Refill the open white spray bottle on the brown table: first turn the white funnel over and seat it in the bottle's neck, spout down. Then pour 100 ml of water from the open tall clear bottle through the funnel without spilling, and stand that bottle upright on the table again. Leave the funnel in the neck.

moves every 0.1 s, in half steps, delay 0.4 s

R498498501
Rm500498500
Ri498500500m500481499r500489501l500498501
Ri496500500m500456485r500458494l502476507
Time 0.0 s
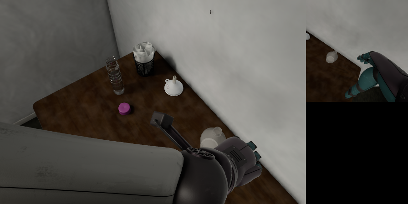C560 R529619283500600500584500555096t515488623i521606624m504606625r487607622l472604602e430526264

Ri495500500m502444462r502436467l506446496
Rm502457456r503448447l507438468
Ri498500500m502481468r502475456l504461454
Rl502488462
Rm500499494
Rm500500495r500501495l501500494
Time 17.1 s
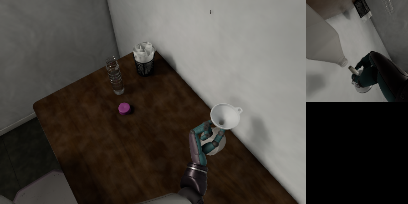C560 R545661324580471552445500584004t515535624i516562625m507545563r490542556l478542551e455616250

R500504500t502510497r500501500
R499512498
R499520498
R498526501
R500528500
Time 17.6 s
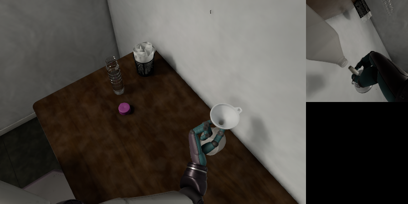C560 R545661324580471552445500584004t515535624i516562625m507545563r490542556l478542551e458611255

R498528501
R498526499
R498522501
R498516501t501509498i501490497
Rt500504499i500495499
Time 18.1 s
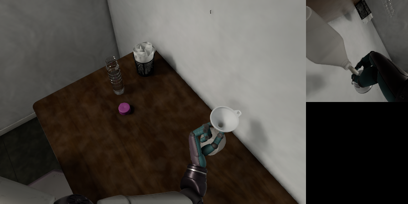C560 R546666324580471552445500584004t516535624i516562625m507545563r490543556l478542551e457617258

R498502501t500499500i500501500
Rt500498500i500503500
Rt500496500i500504500
Rt500485500i500513500m500500502r500498502l500499501
Rt500484500i500513500m500500506r500499504l501498505
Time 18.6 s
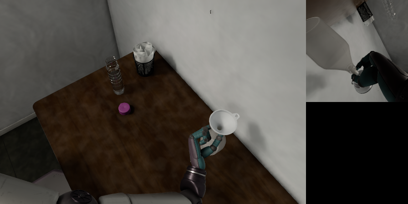C560 R546670324580471552445500584004t516534624i515562625m507545563r490543556l478542551e456621260

Rl500498504
Ri500503500m500500506r500499507l501498504
Rt499498500m499499505r500499505l500499505
Rm499499505r500499505
hold
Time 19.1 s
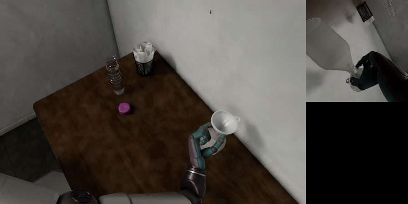C560 R546670324580471552445500584026t516520624i515576625m507545567r490541559l478540554e456621260

hold
R491498496
R485498492
R475498484
R464498475e499474467
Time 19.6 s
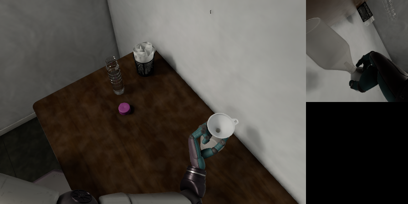C560 R546670324580471552445500584029t515516624i515577626m506544574r490540566l478539559e456621260

R452498461
R442498450
R439496444497498497500
R437498447494496493500t500494500i499506500
R441496458487494485500t500483500i499518500
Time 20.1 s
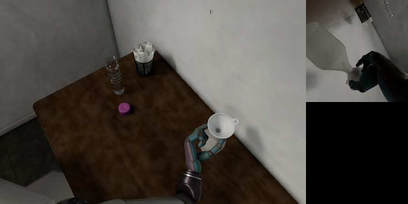C560 R540670320580471552445500584029t515516624i515577626m506544574r490540566l478539559e456617254

R445498474481490476500t500473499i500527499
R449496497471486464500
R454496515465482458500i501512498
R456496529460480453500t500496499
R457496533457480450500
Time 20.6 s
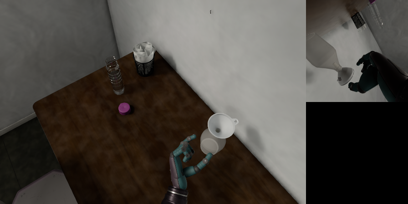C560 R528670310576468556444509582053t515501625i514594626m506544574r490540566l478539559e453609243

R456494537456480448500
R458492536456480448500
R458492536455478450500
R458490536455478450500
R456492537455478450500
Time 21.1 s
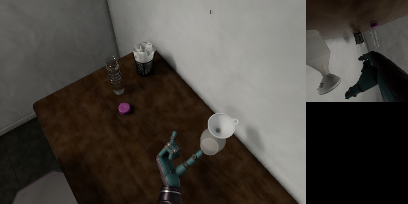C560 R518669315555463575444551566072t515488623i515606624m506544574r490540566l478539559e455598244

R456490537456480448500
R457490539456480448500
R457488539456480448500
R457490541461478449500
R458494543467478447500
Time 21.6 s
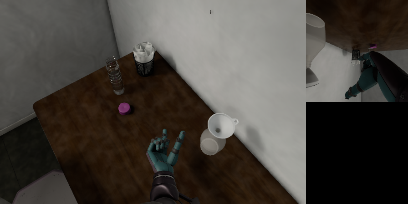C560 R508668323529474592463586536072t515488623i515606624m506544574r490540566l478539559e457581248

R460500549479478446500
R461504552489478445500
R464510556500476442500
R467512559511474441500
R468516563516472439500
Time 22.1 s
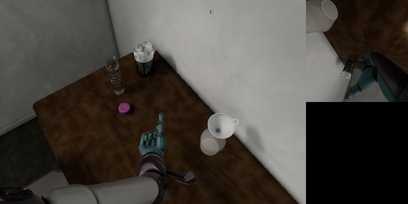C560 R498668333507492599499600508072t515488623i515606624m506544574r490540566l478539559e455568252

R470516564521472440500
R468516565521472440500
R468516565521472440500
R468516565520472438500e504596513
R469516567520470438500e506590528
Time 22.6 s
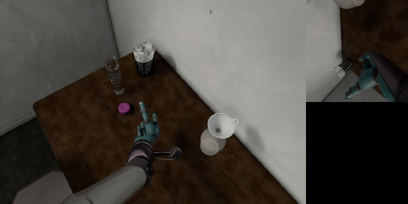C560 R490670346484487598538590519072t515488623i515606624m506544574r490540566l478539559e455584244

R467516567520470438500
R467514567521470440500
R467514567521472440500
R469512567521472440500
R468512565521472442500
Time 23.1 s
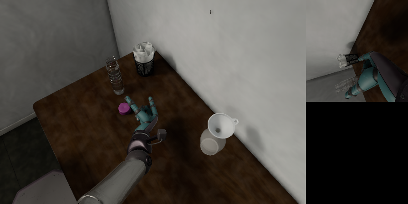C560 R482674359456485588566561544072t515488623i515606624m506544574r490540566l478539559e455605246

R468512563519472443500
R470510556517476450500e509530568
R475508546515480458500e510514566
R482504534510486470500
R487504522507490479500
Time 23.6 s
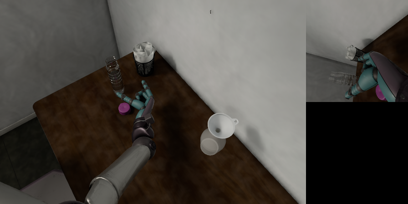C560 R474677373433496574572521566072t515488623i515606624m506544574r490540566l478539559e456619258

R493500512
hold
hold
R498498499
hold
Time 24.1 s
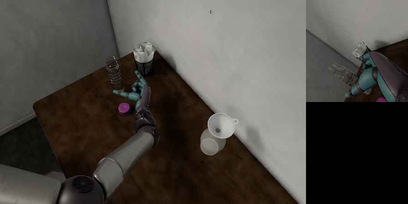C560 R470679380426506567567499574072t515488623i515606624m506544574r490540566l478539559e457621268

hold
Ri501500500m500500504r500500501
Ri503500500m500501520r500498512l501498505
Ri504500500m498522542r498512541l501501526
Ri504502500m498555545r497539554l497524546
Ri503503499m499554530r496565541l492559539
Rm500540510r499550517l492563517
Rm500519500r501527501l496539499
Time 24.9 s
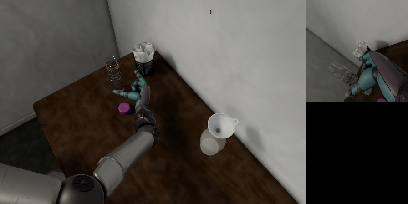C560 R470679380426506567567499574070t515488623i517603625m506543587r490538573l479538562e457621268

Rr501513498l500514495
R498500501t500504501i500493501m500496499r500500499l501501500
R491502507m500495500
R483504513t500507501m500495500r500496500l500501500
R468508528t500507502i500497501r500499500l500499501e501506518
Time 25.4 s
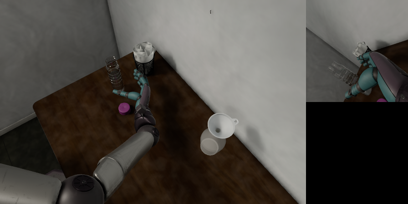C560 R470679380426506567567499574096t515488623i521605624m504604626r488599623l472599605e457621268

R457514539t500513502i500494501m500498500r500495500l500495502e502506529
R448516545t500510500i500489500m500489500r500490500l500491504e500510531
R446514546i500490500m500488500r500489500e501508533
R452508542t500504498i500498499m500489500r500496500l500493503e499508527
R458504536t500500499i500498500m500495500r500496500e501506525
